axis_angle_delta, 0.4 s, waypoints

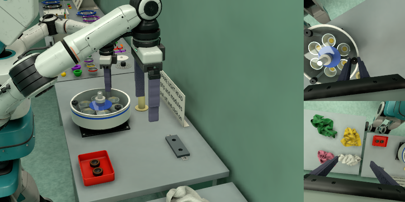R 462 -423 403, 0 0 -100, 0 100 0, 128. L 466 285 120, -1 0 -100, 29 96 0, 24. Camera 246 -1251 866, 24 85 -47, 96 -27 0

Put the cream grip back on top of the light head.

right position: 0.0 0.0 0.0
left position: 0.0 0.1 0.2; rotation: 0.41 0.10 -0.90 0.8; gripper: 4.0
